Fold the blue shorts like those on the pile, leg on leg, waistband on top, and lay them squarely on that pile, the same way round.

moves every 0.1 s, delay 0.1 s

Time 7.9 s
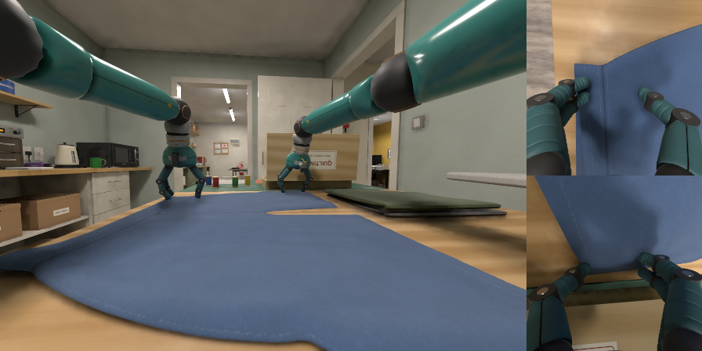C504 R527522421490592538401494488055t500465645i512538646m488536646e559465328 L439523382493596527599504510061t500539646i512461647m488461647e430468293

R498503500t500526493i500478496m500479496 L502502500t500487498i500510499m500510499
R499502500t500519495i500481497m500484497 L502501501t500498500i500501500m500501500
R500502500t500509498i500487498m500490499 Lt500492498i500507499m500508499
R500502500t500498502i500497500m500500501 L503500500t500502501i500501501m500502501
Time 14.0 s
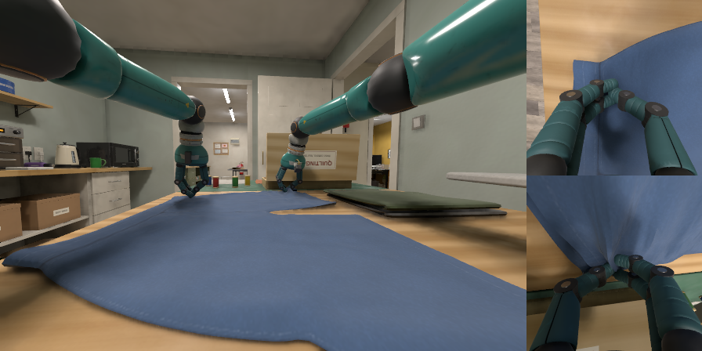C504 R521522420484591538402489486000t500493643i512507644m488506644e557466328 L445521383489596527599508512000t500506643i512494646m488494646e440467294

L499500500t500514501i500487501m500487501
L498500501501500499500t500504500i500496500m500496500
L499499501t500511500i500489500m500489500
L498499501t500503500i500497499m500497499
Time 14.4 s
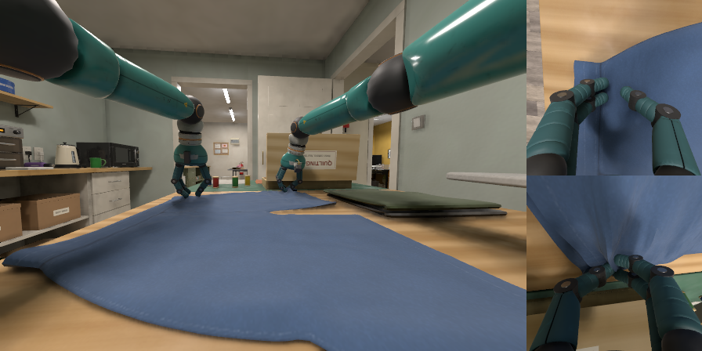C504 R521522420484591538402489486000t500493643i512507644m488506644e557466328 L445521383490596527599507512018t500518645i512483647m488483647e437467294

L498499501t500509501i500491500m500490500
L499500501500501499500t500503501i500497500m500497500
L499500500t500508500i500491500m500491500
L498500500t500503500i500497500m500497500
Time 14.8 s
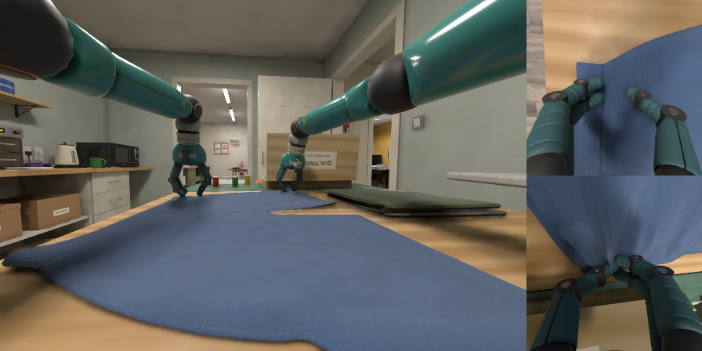C504 R521522420484591538402489486000t500493643i512507644m488506644e557466328 L444521383491596528599506511032t500525646i512476647m488476647e437467294

L498499501501500499500t500508500i500492500m500492500
L498499501t500503500i500497500m500497500
Lt500507500i500492500m500492500
L499500501t500503500i500497500m500497500
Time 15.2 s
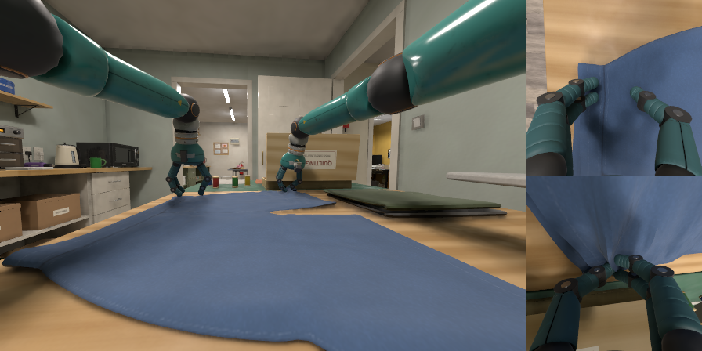C504 R521522420484591538402489486000t500493643i512507644m488506644e558466328 L444520384492596528599505511045t500532646i512470647m488470647e434467294

Lt500507500i500492500m500493500
Lt500503500i500497500m500497500
L500499501t500507500i500492500m500493500
Li500495500
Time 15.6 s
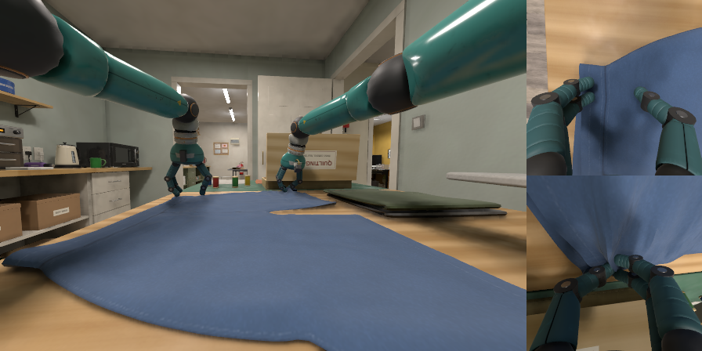C504 R521522420484591538402489486000t500493643i512507644m488506644e557466328 L443520384492596528599505511056t500537646i512464647m488464647e435467294

L500502500500500499500
L500506500
L499507500
L500507500m500499500
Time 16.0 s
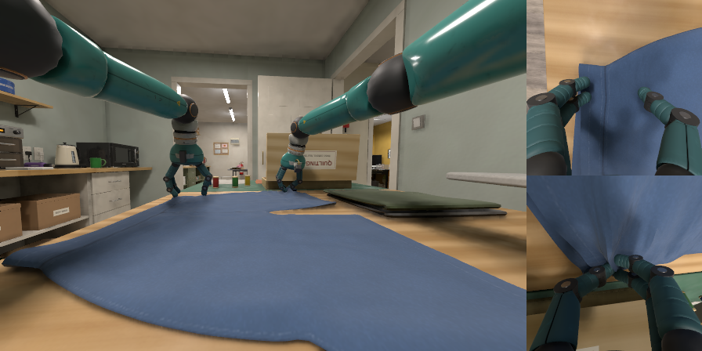C504 R521522420484591538402489486000t500493643i512507644m488506644e558466328 L443521384493596528599504511065t500541646i512460647m488460647e434467294

L500506500
L499505501
L499503501
L500503500
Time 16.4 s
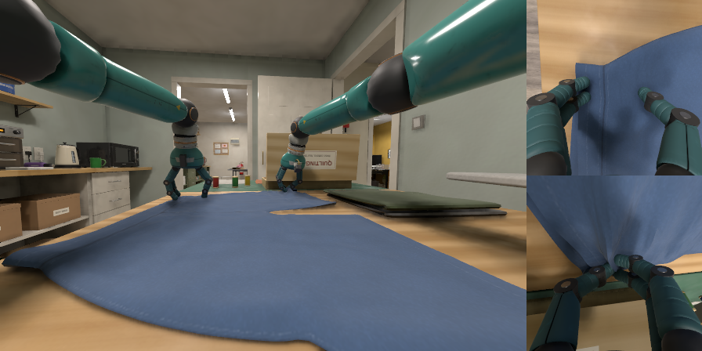C504 R521522420484591538402489486000t500493643i512507644m488506644e557466328 L443523384493596529599504511065t500542646i512460647m488460647e434468294

Lm500499500
L500503500500500500500
Lm500499500
hold
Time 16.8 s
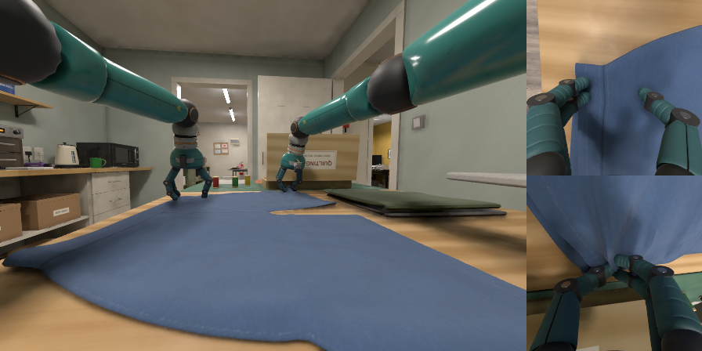C504 R521522420484591538402489486000t500493643i512507644m488506644e557466328 L443523384493595529599504511065t500542646i512460647m488459646e434468294

hold
L500503500500500501500t500495499i500504499m500504500
L501503500500499503500t500489499i500509499m500509500
Lt500480496i500515497m500515498
L501503501t500473493i500520496m500521496
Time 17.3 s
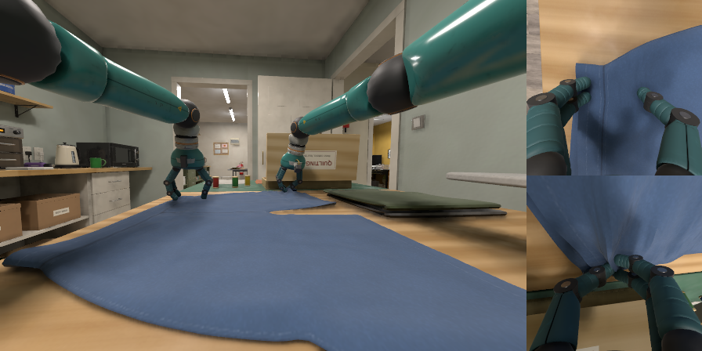C504 R521522420484591538402489486000t500493643i512507644m488506644e557466328 L444523384490595529599507512056t500537645i512465646m488463646e435468294

L500503501499500500500t500479495i500516497m500518497
Lt500488497i500510499
L501501500t500499501i500501501m500503501
L501501500t500508504i500493503m500495503
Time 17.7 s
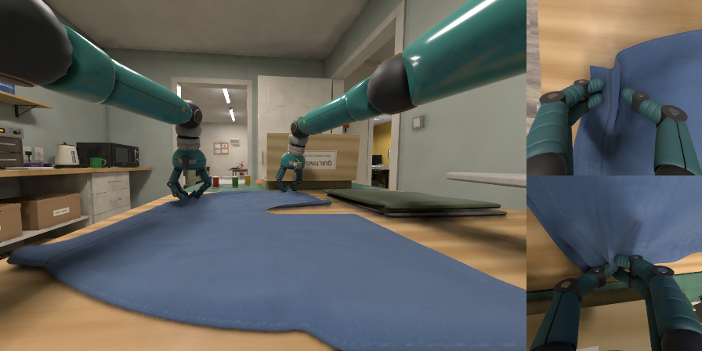C504 R521522420484591538402488486000t500493642i512507644m488506644e557466328 L444524384490595528599507512019t500517641i512482643m488480643e437469294

Lt500514504i500488503m500490503
L501502501i500492503m500491503
Lt500509502i500495501m500491502
L502503501500500500500t500504502i500501500m500496502
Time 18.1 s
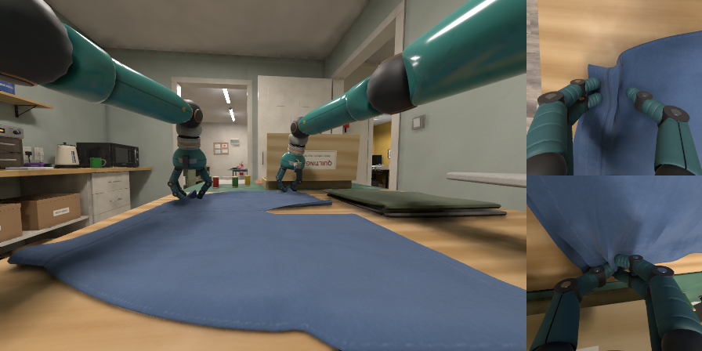C504 R521522420484591538402488486000t500493642i512507644m488506644e557466328 L444524384489595528599507512037t500527644i512472647m488474646e438468294

L502503500t500499501m500500501
Lt500493498i500506498m500506499
L502504500t500485495i500512497m500513497
Lt500478492i500518495m500520494
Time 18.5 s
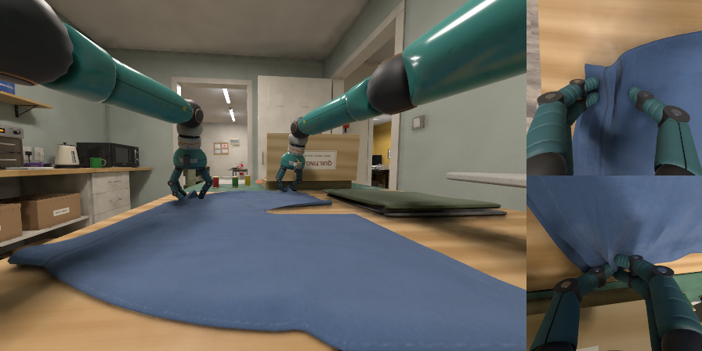C504 R521522420484591538402488486000t500493642i512507644m488506644e557466328 L444523384489595529599508512034t500525644i512475646m488474646e437468294

L503503501500500501500t500479492i500517495m500519494
Lt500485495i500513497m500515496
Lt500495499i500506499m500508499
L501500501t500499502i500503501m500504501
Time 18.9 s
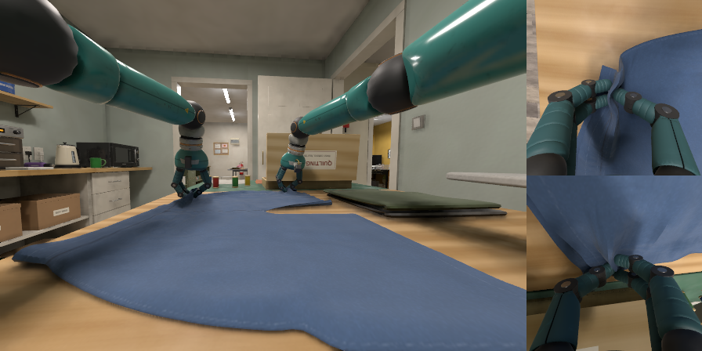C504 R521522420484591538402488486000t500493642i512507644m488506644e557466328 L445524384488595528599509512000t500506639i512490642m488489642e438469294

L502501501t500501502i500501501m500502501
Lt500502502m500501501
L502502500499499501500t500501502i500501501
Lt500500501i500502500m500503500
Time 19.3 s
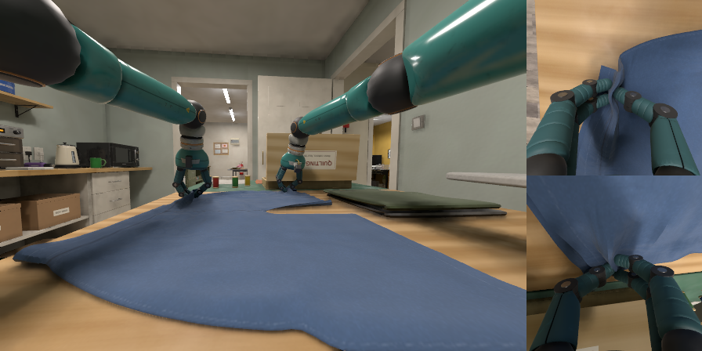C504 R521522420484591538402489486000t500493642i512507644m488506644e557466328 L446524384488595528599509512002t500508641i512489644m488489644e441469294

L502502501t500497499i500504499m500504499
L501502501t500493498i500506498m500507499
Lt500490496i500508497m500509497
L502502501500500501500t500488494i500510496m500512496
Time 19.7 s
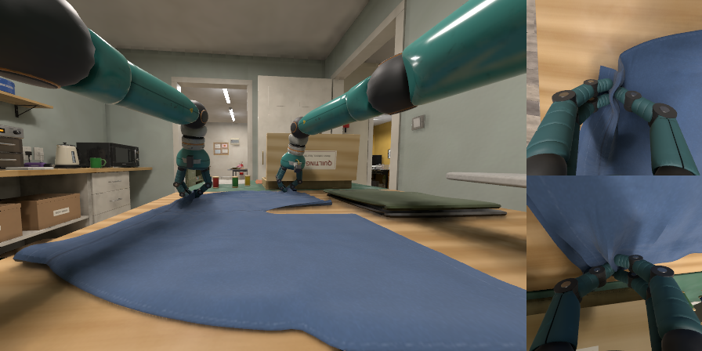C504 R521522420484591538402489486000t500493642i512507644m488506644e557466328 L446524384487595528599510513000t500508642i512491644m488490644e443469294

Lt500484491i500514494m500515494
L502503501t500482490i500515493m500517493
L502503501t500481489i500516492m500518492
L502503500500500501500i500516492
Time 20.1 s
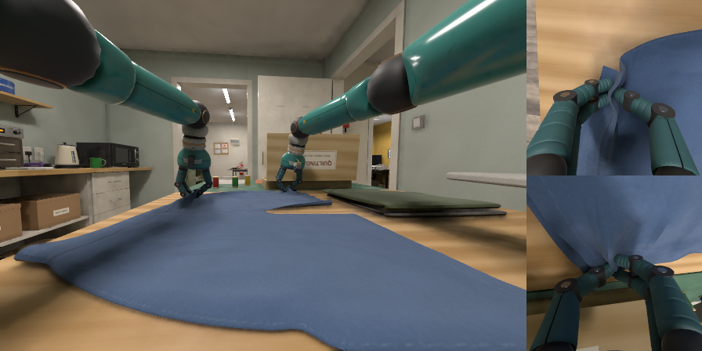C504 R521522420484591538402489486000t500493642i512507644m488506644e557466328 L446524384486595528599511513000t500507642i512492644m488491644e445469294

L502503500t500481489
hold
hold
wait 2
R499499501 L501501501
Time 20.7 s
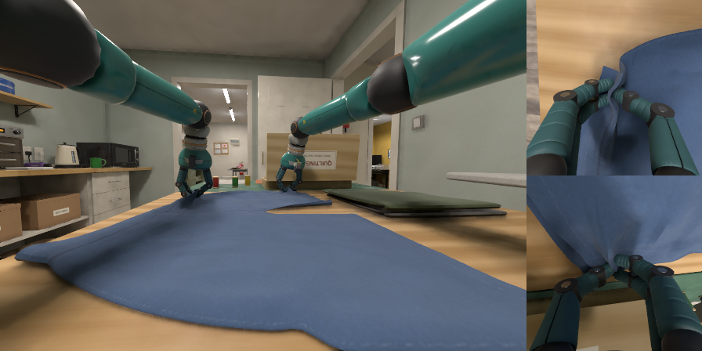C504 R521522420484591538402488486000t500493642i512507644m488506644e557466328 L447524384485595528598512513000t500506642i512492644m488491644e445469294

R499496500 L501499501501500499500
R500492500501500500500 L501497500502500499500i500517492
R500488500502501500500 L498494499502500500500
R500484499502501500500 L500491499502500500500m500518491
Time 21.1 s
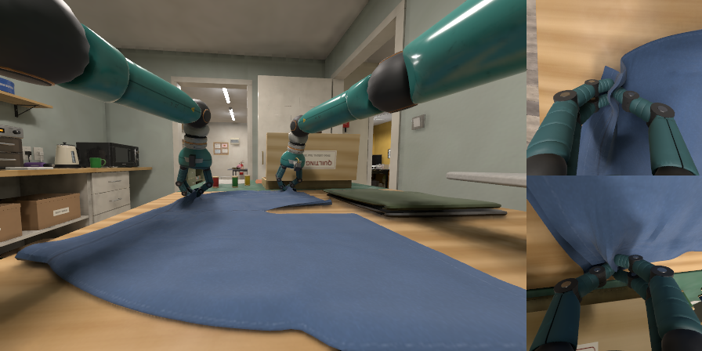C504 R521519420484591538402489486000t500493642i512507644m488506644e559464328 L447523384485594529598511513000t500506642i512492644m488491645e439467294

R501481498503500499500 L501488499503500499500t500480488
R500478496503500499500 L500487498504501499500
R500476495503501500500 L500485497504501500500
R500472493503501500500 L500483496504500500500
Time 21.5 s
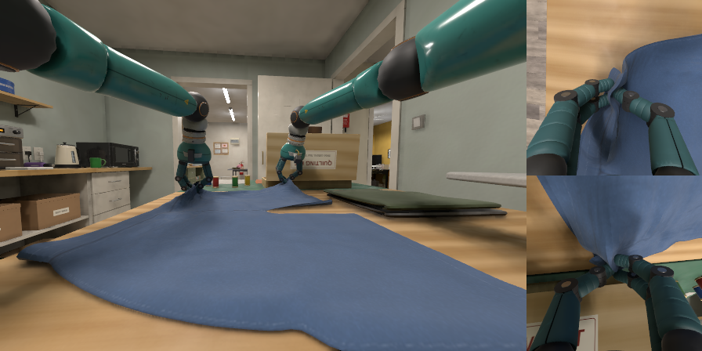C504 R521509418485589543401490486000t500493642i512507644m488506644e564458327 L447517383486593535599510513000t500506642i512492644m488491645e430463293

R501470491504500500500 L501481494505500499500
R501468489504500499500e517477490 L501481492506501499500
R501468487504501499500 L500481492506501499500
R501468485505501500500 L500481491505501499500
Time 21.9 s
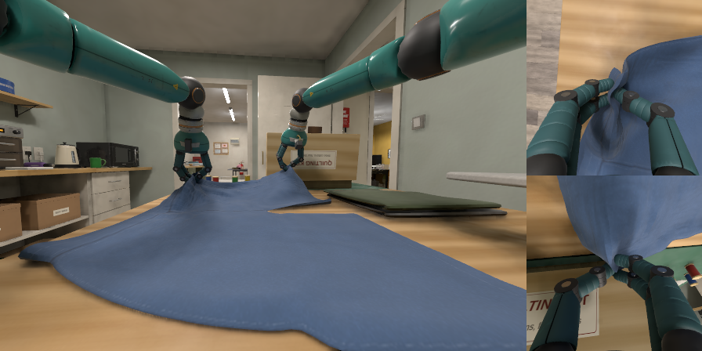C504 R521497415486587548401492486000t500494642i512507644m488506644e571448323 L447509381487590542599509513000t500506642i512492644m488491645e419458289

R501469483505501500500 L501482490505501499500
R501470481504500499500 L502483488505501500500
R501471479504500499500 L501483487505500500500
R502473478504501500500 L501484487506500499500
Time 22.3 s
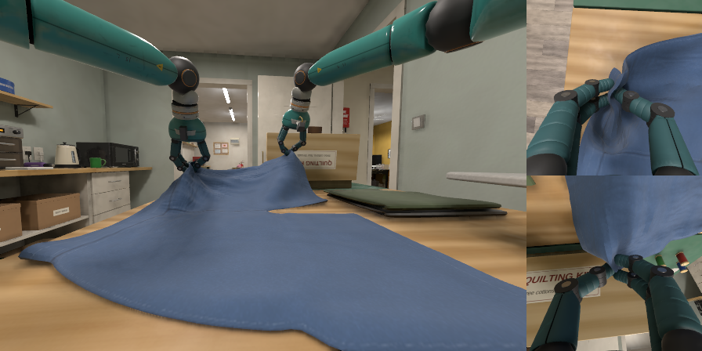C504 R522484407487583554401494487000t500494642i512507644m488506644e579441318 L448502376488586549599507512000t500506642i512492644m488491645e411453286

R503474476504501500500t500521488 L501484486506501499500e483487489
R502476475504500499500 L501486485505501500500
R502477473504501499500i500482492 L502486484505501500500
R502479472504501500500 L502488483505500499500
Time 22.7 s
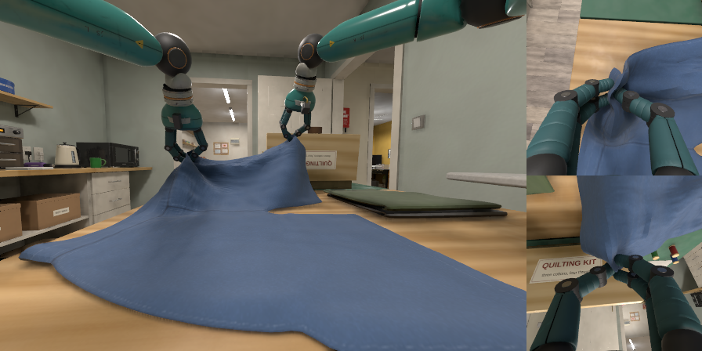C504 R523473396489579560401495488000t500494642i512507644m488506644e587436312 L448495370489582557599505512000t500506642i512492644m488491645e404448281

R502480471504500500500m500484492 L501489483505500499500
R502482470504500499500t500521487i500482491 L501490483505501499500
R502484469504501499500 L502490482506501500500
R502486467504501499500e514502491 L502491481506501500500
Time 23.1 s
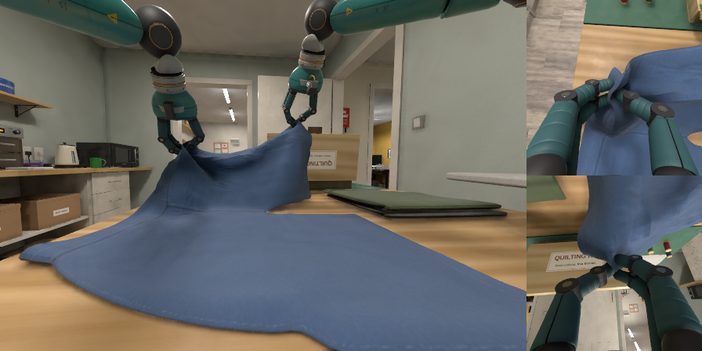C504 R524464383490575566401497488000t500494643i512507645m488506644e594434307 L449490362490577563599503511000t500506642i512492644m488491645e397446275

R503487467504501499500e514506493 L502493481505501499500
R503490468504501500500e513506494 L502494481505500499500
R502491469504500500500e511504494 L502495482505500500500
R503494471503500499500e509502494 L502497483504501500500
